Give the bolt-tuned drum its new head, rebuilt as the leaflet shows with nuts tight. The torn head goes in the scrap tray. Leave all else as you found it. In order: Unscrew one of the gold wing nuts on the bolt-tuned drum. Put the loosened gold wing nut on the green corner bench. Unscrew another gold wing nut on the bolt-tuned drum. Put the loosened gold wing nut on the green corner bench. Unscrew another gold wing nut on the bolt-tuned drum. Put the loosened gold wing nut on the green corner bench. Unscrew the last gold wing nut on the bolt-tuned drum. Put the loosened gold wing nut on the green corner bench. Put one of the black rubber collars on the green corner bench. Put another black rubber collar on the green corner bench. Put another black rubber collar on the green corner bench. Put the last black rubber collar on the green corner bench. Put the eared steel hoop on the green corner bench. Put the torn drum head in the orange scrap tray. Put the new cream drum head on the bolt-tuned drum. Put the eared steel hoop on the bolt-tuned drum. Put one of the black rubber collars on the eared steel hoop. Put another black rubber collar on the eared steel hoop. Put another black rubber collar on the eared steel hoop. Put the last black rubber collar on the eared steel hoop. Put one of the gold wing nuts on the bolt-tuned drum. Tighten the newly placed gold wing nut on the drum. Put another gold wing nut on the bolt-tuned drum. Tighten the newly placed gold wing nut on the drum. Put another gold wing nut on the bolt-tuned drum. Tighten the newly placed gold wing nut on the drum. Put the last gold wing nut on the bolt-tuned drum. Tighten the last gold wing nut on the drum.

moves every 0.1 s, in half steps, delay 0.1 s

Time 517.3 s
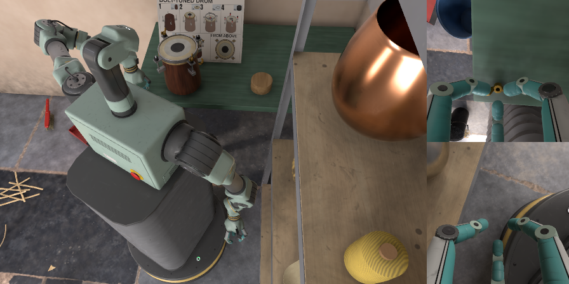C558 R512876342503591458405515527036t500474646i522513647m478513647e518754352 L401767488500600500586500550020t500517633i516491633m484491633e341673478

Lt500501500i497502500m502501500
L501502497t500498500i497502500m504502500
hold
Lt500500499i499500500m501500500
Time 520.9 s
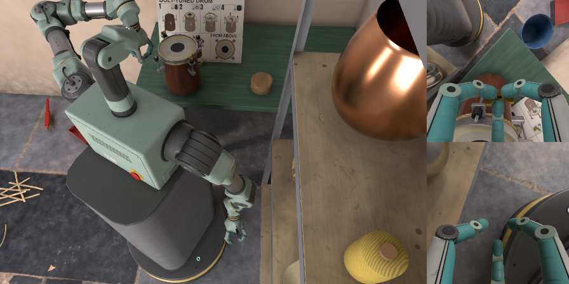C558 R512876342503591458405515527036t500474646i522513647m478513647e518754352 L421711487500600500402500519010t500514632i509495631m488493632e353656484

L561470497500424500500
L543488495500452500500
L522498496500478500500
L509500497e508496504
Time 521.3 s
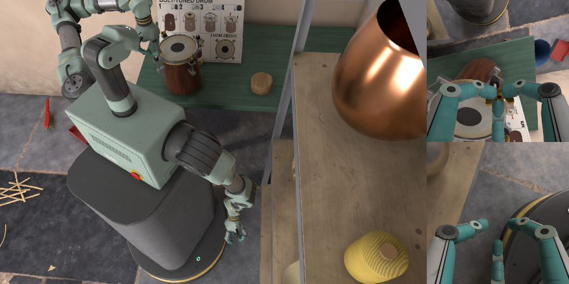C558 R512876342503591458405515527036t500474646i522513647m478513647e517754352 L432707487500600500403500476010t500514632i509495631m488493632e362655487

hold
hold
hold
L499504498
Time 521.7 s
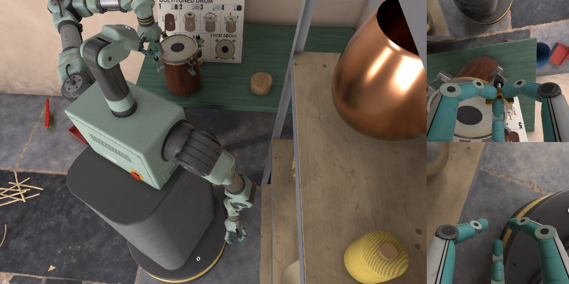C558 R512876342503591458405515527036t500474646i522513647m478513647e517754352 L432707487500600500404500474010t500514632i509495631m488493632e363654487

L500512500499500498500
L497516499
L499516498
L499512498m508505494
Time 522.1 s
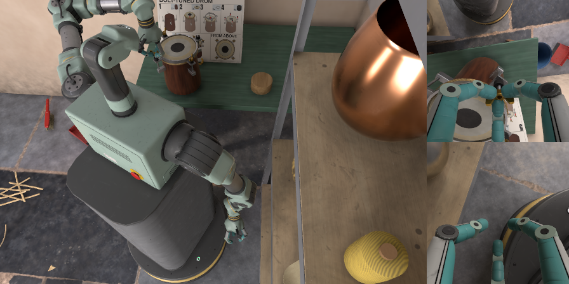C558 R512876342503591458405515527036t500474646i522513647m478513647e517754352 L432710487501600499404501474010t500514632i509495631m488493632e362656487

L501510497
hold
hold
Lt500495497i495502497
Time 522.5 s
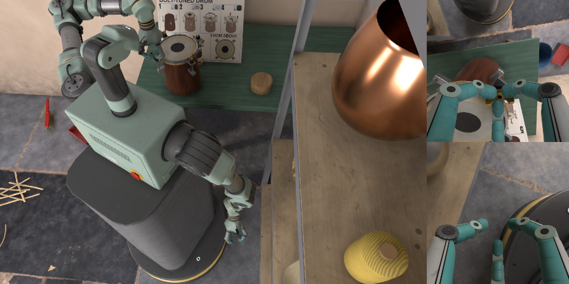C558 R512876342503591458405515527036t500474646i522513647m478513647e517754352 L432711487501600499404501474010t500514632i509495631m488493632e362657488

hold
hold
L499500498500508500500
L499502498500522500500m508506494
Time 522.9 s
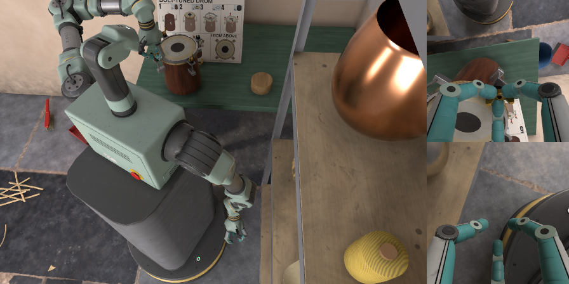C558 R512876342503591458405515527036t500474646i522513647m478513647e517754352 L432711487501600499403501474010t500514632i510495631m488493632e362657488

L499500498502562499500
L497500499500602500500
L497500499500630500500
L496500500500640500500
